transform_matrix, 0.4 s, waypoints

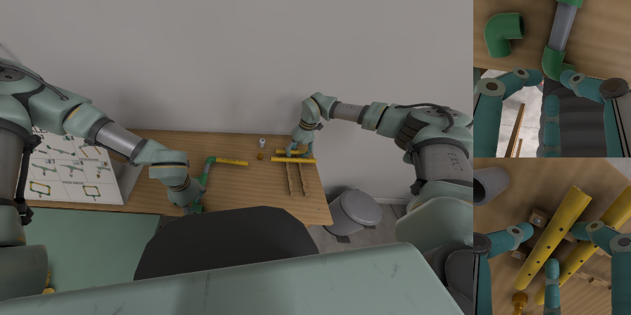R 527 -336 31, -5 1 -100, -98 18 5, 49, tips 0 -32 147, 28 17 147, -29 17 147. L 324 120 62, 0 0 -100, 49 -87 0, 26, tips 0 19 146, 18 -10 147, -20 -12 146. Base. Head -7 53. Camera 100 -10 600, 60 -7 -80, -12 -99 0
right matrix: -0.178 -0.983 -0.048 0.527 -0.984 0.178 0.008 -0.336 0.001 0.049 -0.999 0.031; gripper: 0.049; thumb: 0.000 -0.032 0.147; index: 0.028 0.017 0.147; middle: -0.029 0.017 0.147
left matrix: 0.870 0.492 0.000 0.324 0.492 -0.870 -0.001 0.120 0.000 0.001 -1.000 0.062; gripper: 0.026; thumb: 0.000 0.019 0.146; index: 0.018 -0.010 0.147; middle: -0.020 -0.012 0.146
base: 0.000 0.000 0.000
head: -0.119 0.919

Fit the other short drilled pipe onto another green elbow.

right matrix: -0.177 -0.983 -0.053 0.527 -0.984 0.177 0.017 -0.336 -0.007 0.055 -0.998 0.030; thumb: 0.000 -0.033 0.146
left matrix: 0.868 0.497 0.004 0.324 0.497 -0.868 0.006 0.121 0.006 -0.003 -1.000 0.040; gripper: 0.013; thumb: 0.000 0.011 0.147; index: 0.012 -0.007 0.147; middle: -0.014 -0.009 0.146
base: 0.000 0.000 -0.001
head: -0.121 0.919
